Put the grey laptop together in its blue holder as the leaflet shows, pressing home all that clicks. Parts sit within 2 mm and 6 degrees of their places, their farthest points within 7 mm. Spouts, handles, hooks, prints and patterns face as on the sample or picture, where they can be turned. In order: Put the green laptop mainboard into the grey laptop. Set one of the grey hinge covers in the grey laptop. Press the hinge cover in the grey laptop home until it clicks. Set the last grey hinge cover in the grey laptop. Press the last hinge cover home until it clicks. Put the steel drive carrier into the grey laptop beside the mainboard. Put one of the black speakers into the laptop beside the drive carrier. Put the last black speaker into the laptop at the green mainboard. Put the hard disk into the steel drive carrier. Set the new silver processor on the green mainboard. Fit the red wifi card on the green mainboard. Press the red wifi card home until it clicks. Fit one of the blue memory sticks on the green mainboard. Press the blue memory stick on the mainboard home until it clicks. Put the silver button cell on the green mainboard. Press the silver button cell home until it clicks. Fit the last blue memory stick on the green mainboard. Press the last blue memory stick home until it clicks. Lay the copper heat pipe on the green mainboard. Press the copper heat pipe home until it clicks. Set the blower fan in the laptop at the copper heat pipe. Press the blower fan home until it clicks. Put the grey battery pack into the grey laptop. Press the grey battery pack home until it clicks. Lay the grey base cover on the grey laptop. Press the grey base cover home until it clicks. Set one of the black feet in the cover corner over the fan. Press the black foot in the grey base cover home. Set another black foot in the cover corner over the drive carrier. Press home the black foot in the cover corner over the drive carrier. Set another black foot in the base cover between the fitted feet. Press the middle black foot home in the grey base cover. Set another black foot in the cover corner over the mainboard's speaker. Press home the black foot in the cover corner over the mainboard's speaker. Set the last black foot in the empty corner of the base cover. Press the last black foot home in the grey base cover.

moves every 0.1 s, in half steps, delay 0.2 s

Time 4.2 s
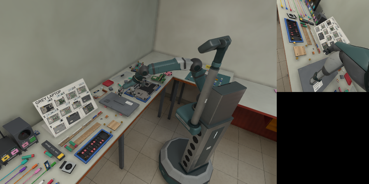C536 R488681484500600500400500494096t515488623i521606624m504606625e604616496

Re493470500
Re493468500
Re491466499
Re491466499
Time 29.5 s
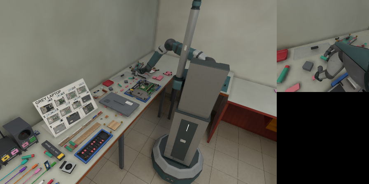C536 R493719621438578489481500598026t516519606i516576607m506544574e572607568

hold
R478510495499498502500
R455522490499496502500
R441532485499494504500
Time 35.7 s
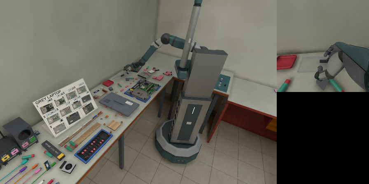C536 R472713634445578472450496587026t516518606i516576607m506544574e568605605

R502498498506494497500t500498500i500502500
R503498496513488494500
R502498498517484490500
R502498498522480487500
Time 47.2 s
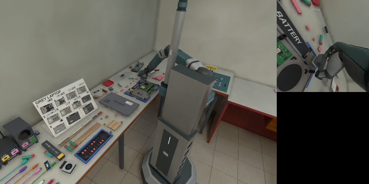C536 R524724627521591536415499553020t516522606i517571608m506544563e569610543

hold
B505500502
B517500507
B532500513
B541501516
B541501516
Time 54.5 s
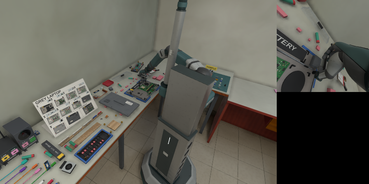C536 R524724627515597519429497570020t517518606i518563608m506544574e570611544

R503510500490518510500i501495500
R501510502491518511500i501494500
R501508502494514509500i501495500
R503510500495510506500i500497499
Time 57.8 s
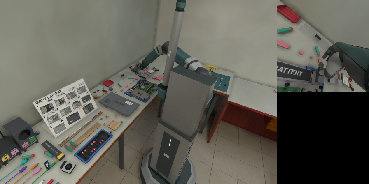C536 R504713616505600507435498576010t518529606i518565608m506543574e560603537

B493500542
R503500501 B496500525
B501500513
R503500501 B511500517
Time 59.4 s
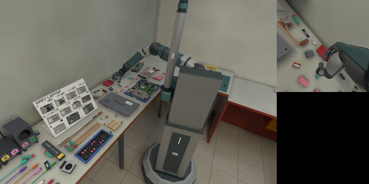C536 R455713582502600509411498546010t518529606i518565608m506543574e537603530

R498500500496508504500t499497500i499502500
R494500503491516507500t498487502i498512500
R490500505485524512500t497488501
R487498505484528516500t498491500
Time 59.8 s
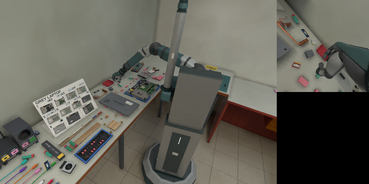C536 R455713582501600508412497548010t518529606i518566608m506543574e537603530

R487500505482530516500
R488500505482530516500t500499499
R488502505482530516500
R487502505482530518500
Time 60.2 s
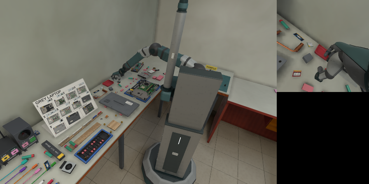C536 R452713583492600496423496564028t515517607i516577608m506543574e537605531

R488510505482530518500
R490516505482528516500
R492524503487520511500
R494528503493512507500
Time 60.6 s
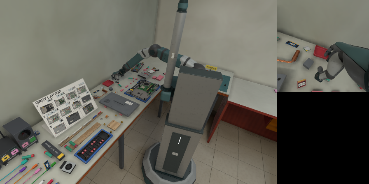C536 R449714583477596486440497580028t516517607i516577608m506543574e537608532

R498522500496506504500
hold
hold
hold
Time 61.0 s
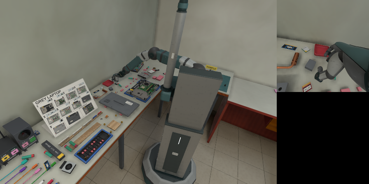C536 R447719584470594482449500586028t516517607i516577608m506543574e536613532

R489514493500498500500
R476528486500496500500
R470536481500496500500
R472536483500496500500
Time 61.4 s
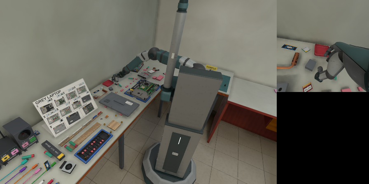C536 R446720583470594482449500586028t516517607i516577608m506543574e536615532

R480532486500496500500
R489524493
R496522496
R498522498
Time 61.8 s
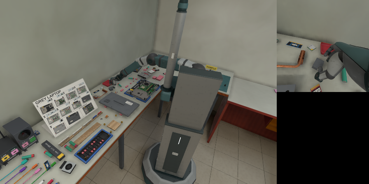C536 R441727580471594481446500584028t516517607i516577608m506543574e534625530

R500522500
R500520500
R502512500
hold
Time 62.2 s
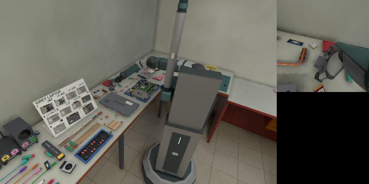C536 R440732579471594481446500584028t516517607i516577608m506543574e534631529

hold
R500500500t501505500i501495500
hold
Ri501495500
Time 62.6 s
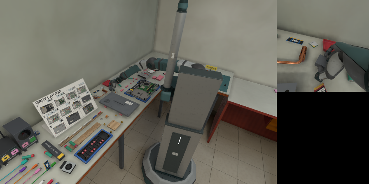C536 R440734579471594481446500584028t516517607i516577608m506543574e534633529

Rt501503500i501495500
Rt500498500i500499500
Rt500500499i500498499m500500499
Rt499502499i500497498m500500497
Rt500503499
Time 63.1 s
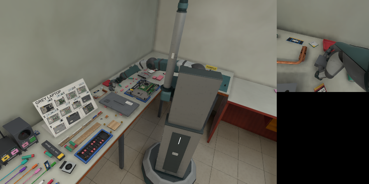C536 R440734579470594481446500584022t517520607i517572608m506543574e534633529

Rt500505499i500495499m500500497
Ri501495499m500500497
Rm500500497
Rm500500497
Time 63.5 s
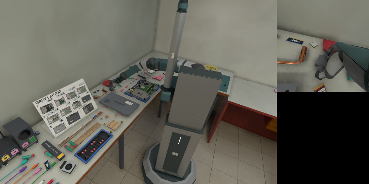C536 R440734579471594481446500584020t516521606i517571607m506543571e534633529

Rm500500497
R500496500
R500488500m500500497
R500476500
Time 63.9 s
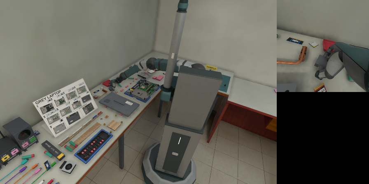C536 R440734579471594481446500584020t516522606i517571608m507543567e534633529

R500462500
R502444500m500501498
R500422500
R500420500
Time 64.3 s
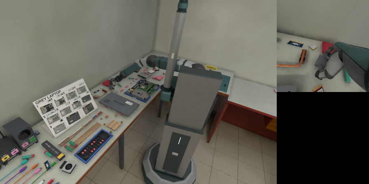C536 R440728579470594481446500584020t516522606i517571608m507543564e534628529

R500436500
R502460500
R500482500
hold
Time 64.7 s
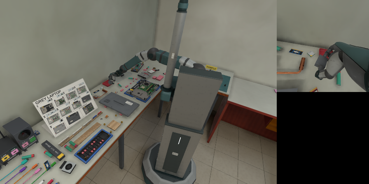C536 R440713579470594481446500584020t516522606i517571608m507544563e534613529

hold
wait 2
B506500500
B517500498
B530500498
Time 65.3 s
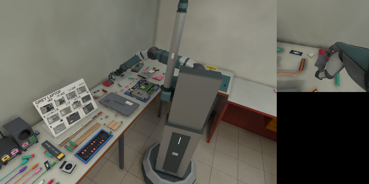C536 R440712579471594481446500584021t516522606i517571608m507544563e534611529

B542500498
B551500498
B558500497
B563500496
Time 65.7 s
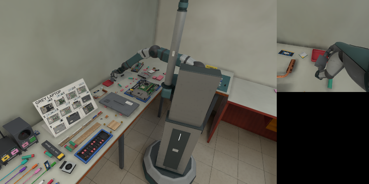C536 R445712592470594481447500585021t516522606i517571608m507544563e539611541

B566500494
B566500493
B563500494
B558500494
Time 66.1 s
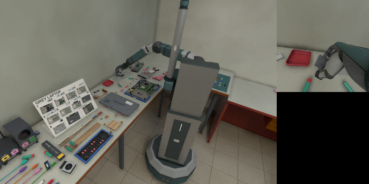C536 R454712619470594482448500585021t516522606i517571608m507544563e547611567

B551500494
B542500495
B531500497
B519500498
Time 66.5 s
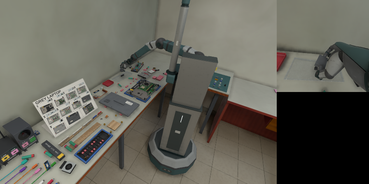C536 R464712646470594482449500586020t516522606i517571608m507544563e556611591

hold
hold
hold
hold
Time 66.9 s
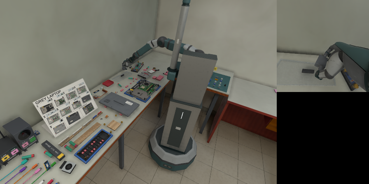C536 R468712655470594482450500586020t516522606i517571608m507544563e560611600

R502500502
hold
hold
hold
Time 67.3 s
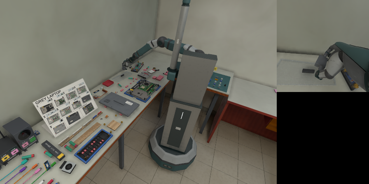C536 R468712655470594482450500587020t516522606i517571608m507544563e560611600

R506500475500498500500
R513500443500494500500
R519498414500490500500
R521498398500488500500
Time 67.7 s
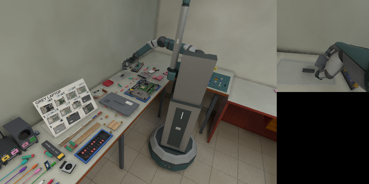C536 R469712653470594482449500586020t516522606i517571608m507544563e560610600

R523500389500486498500
R523500387500484498500
R523500385500484498500
R523500385500484498500
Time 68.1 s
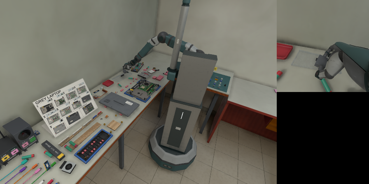C536 R473712633471594480442500582020t516522606i517571608m507544563e559598593

R523500387500484498500
R521500387500482500500
R521500385500482500500
R521502385500482498500
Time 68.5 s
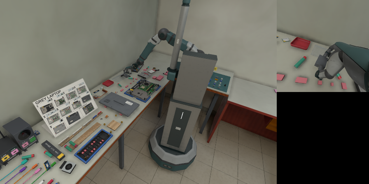C536 R478712610475594477433500574020t516522606i517571608m507544563e557589583

R521504385500480498500
R521510387500480498500
R521528398500482500500
R517548414500484500500
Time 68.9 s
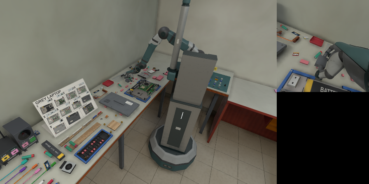C536 R483712586478594474424500564020t516522606i517571608m507544563e556585573

R510552446t501503499i500495499m500501500
R504546473498496500500
R500528490
hold
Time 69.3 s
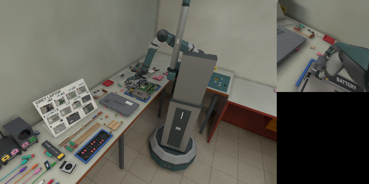C536 R487721569481594472417500556021t517522606i517571608m507545563e552589565

hold
hold
R500506500502498498500
R500514500
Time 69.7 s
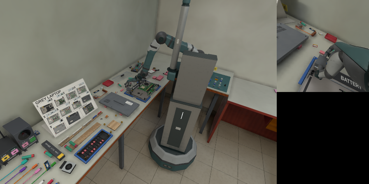C536 R487724568481594472417500555021t517522607i517571608m506545563e551592565

R500516500
R500514500
R500514500
R500514500
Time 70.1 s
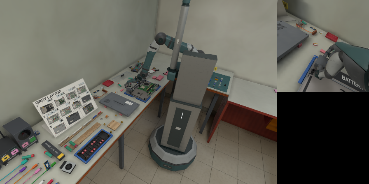C536 R487727568483594472416501555021t517522607i517571608m506545563e550594565

R502514500
R502512500
hold
hold
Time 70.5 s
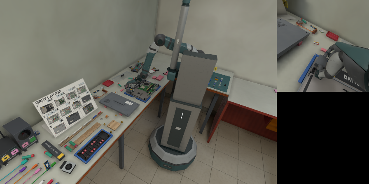C536 R487730568482594472416500555021t517522606i517571608m506545563e549597565

hold
Rt500502499i501497499
Rt500499500i500499500
Rt500498500i500502500
R500500500t498495501i499504500
Rt497495500i499506499m500499503
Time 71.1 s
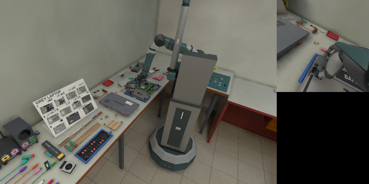C536 R487730568483594472416501555021t517522606i517571608m506545563e549598565

Rt499497500m500498507
Rm500498507
Rm500499507
Ri500499500m500500505
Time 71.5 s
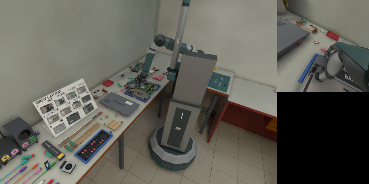C536 R487730568483594472416501555028t515517607i516577608m507544566e549598565

Ri500499500
hold
hold
R500488500t501505500i501495500
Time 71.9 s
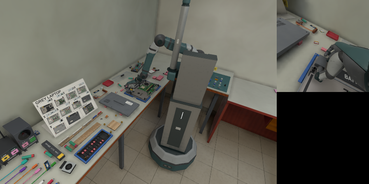C536 R487730568483594472416501555028t516517607i516577607m506543574e549598565

R500476500502498500500m500500501
R500476500506494499500t501505500i501495500
R502484498508490497500i500495500
R500488498510488496500i500495500
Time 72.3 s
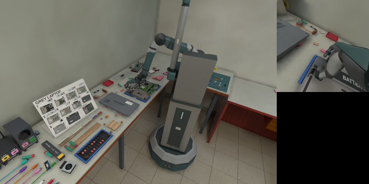C536 R487727568483595473416500554022t517521607i517573607m506543574e549595565

R500490498510488496500i500495500
R500490500510488496500t500503499i500495500
R500490500510488496500t500504499i500495500
R498494498510488496500t500504500i500495500
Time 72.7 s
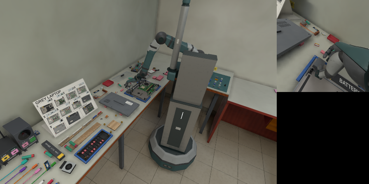C536 R487725568487597478411499546017t517523607i517567608m506543575e550593565

R500500498510488496500t501504500i501495500
R500506498510486496500t501503500i501495500
R500510498510486496500t501504500i501495500
R500510498510488496500t500504500i500495500
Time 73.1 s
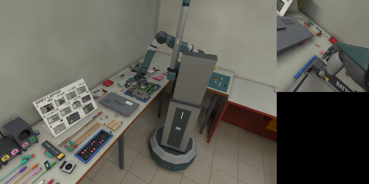C536 R487724568491598484407498538009t517528606i518561608m507543575e551591564

R500510500508488497500t500504500i500495500
R500510500508490497500t500504500i500495500
R500510500506492497500t500504500i501495500
R500514498504494499500t500504500
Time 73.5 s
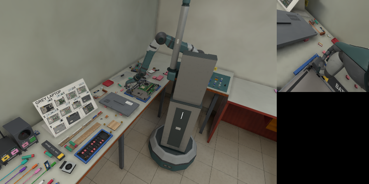C536 R487727568495599490404498529002t518532606i519555608m507543575e550593564

R500520498t500504500
R500522500t500504500
R502526500
R502534500t500502501
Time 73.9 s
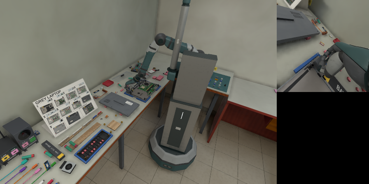C536 R487729568496600492403498525000t518537605i520551607m507543575e549595564

R504540499t500502502
R504538499
Rt500501503
hold
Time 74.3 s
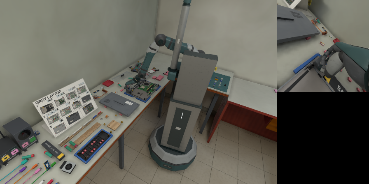C536 R486730568495600492403497525000t517539604i520550605m507543575e549597564

hold
R502512500t500491504i497514503
R502484500t500490504i497516503
R500446500t501488504i497517503
R502412500t501494502i499507501
R506418499t500500499i500498500
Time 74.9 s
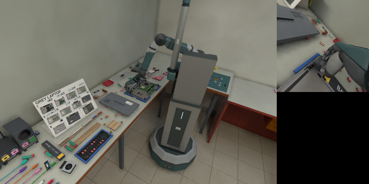C536 R486729568497600492403499525002t517534606i518560607m507543575e549595564

R502444500t500503499
R500474500i501496500
hold
hold
